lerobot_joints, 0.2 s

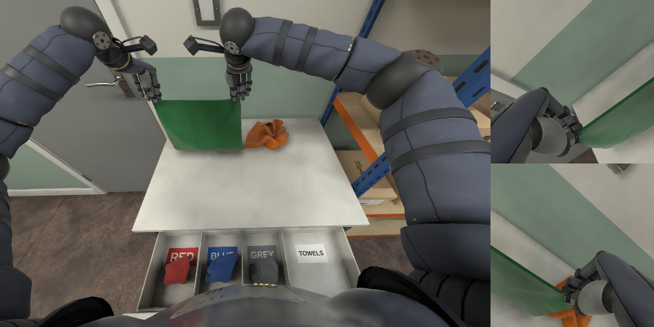R joints 102 16 -88 81 -113 83 -112, 633 -16 1063, -2 1 -100, 100 -5 -2, 0, tips 14 42 124, 22 53 126, 3 50 126, -13 47 122, -28 49 109. L joints 87 44 -65 86 66 -83 32, 648 240 1064, -3 1 -100, -99 11 3, 0, tips 15 -38 124, 21 -50 126, 4 -50 125, -13 -47 121, -28 -49 110. Torso joints 651. Base. Head -5 52. Camera 125 -6 1355, 61 -5 -79, -9 -100 0
{"right_j1.pos": 101.9, "right_j2.pos": 16.3, "right_j3.pos": -88.0, "right_j4.pos": 81.0, "right_j5.pos": -112.8, "right_j6.pos": 83.0, "right_j7.pos": -111.6, "right_grip.pos": 0, "right_thumb_x.pos": 14.5, "right_thumb_y.pos": 42.3, "right_thumb_z.pos": 124.2, "right_index_x.pos": 22.1, "right_index_y.pos": 52.9, "right_index_z.pos": 126.4, "right_middle_x.pos": 2.9, "right_middle_y.pos": 50.2, "right_middle_z.pos": 126.1, "right_ring_x.pos": -12.7, "right_ring_y.pos": 47.0, "right_ring_z.pos": 121.9, "right_little_x.pos": -27.7, "right_little_y.pos": 49.1, "right_little_z.pos": 109.5, "left_j1.pos": 86.9, "left_j2.pos": 43.5, "left_j3.pos": -65.2, "left_j4.pos": 86.0, "left_j5.pos": 66.2, "left_j6.pos": -82.6, "left_j7.pos": 31.9, "left_grip.pos": 0, "left_thumb_x.pos": 14.7, "left_thumb_y.pos": -38.4, "left_thumb_z.pos": 124.1, "left_index_x.pos": 21.3, "left_index_y.pos": -50.3, "left_index_z.pos": 125.6, "left_middle_x.pos": 4.2, "left_middle_y.pos": -49.8, "left_middle_z.pos": 124.6, "left_ring_x.pos": -12.8, "left_ring_y.pos": -47.3, "left_ring_z.pos": 121.5, "left_little_x.pos": -27.6, "left_little_y.pos": -48.8, "left_little_z.pos": 109.5, "t1.pos": 650.8, "forward.pos": 0.0, "left.pos": 0.0, "turn_left.pos": 0.0, "pan.pos": -5.0, "tilt.pos": 52.0}

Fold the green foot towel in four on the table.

{"right_j1.pos": 101.4, "right_j2.pos": 17.3, "right_j3.pos": -88.3, "right_j4.pos": 84.9, "right_j5.pos": -113.0, "right_j6.pos": 84.0, "right_j7.pos": -108.8, "right_grip.pos": 0, "right_thumb_x.pos": 19.7, "right_thumb_y.pos": 78.5, "right_thumb_z.pos": 104.3, "right_index_x.pos": 18.4, "right_index_y.pos": 28.7, "right_index_z.pos": 114.9, "right_middle_x.pos": 4.9, "right_middle_y.pos": 38.2, "right_middle_z.pos": 119.8, "right_ring_x.pos": -12.6, "right_ring_y.pos": 47.5, "right_ring_z.pos": 121.6, "right_little_x.pos": -27.6, "right_little_y.pos": 49.0, "right_little_z.pos": 109.5, "left_j1.pos": 85.3, "left_j2.pos": 45.9, "left_j3.pos": -65.0, "left_j4.pos": 90.2, "left_j5.pos": 66.2, "left_j6.pos": -82.8, "left_j7.pos": 33.7, "left_grip.pos": 0, "left_thumb_x.pos": 19.8, "left_thumb_y.pos": -74.0, "left_thumb_z.pos": 105.0, "left_index_x.pos": 18.5, "left_index_y.pos": -27.6, "left_index_z.pos": 114.1, "left_middle_x.pos": 5.0, "left_middle_y.pos": -41.3, "left_middle_z.pos": 119.7, "left_ring_x.pos": -12.8, "left_ring_y.pos": -47.2, "left_ring_z.pos": 121.5, "left_little_x.pos": -27.6, "left_little_y.pos": -49.6, "left_little_z.pos": 109.5, "t1.pos": 650.8, "forward.pos": 0.0, "left.pos": 0.0, "turn_left.pos": 0.0, "pan.pos": -4.9, "tilt.pos": 52.0}
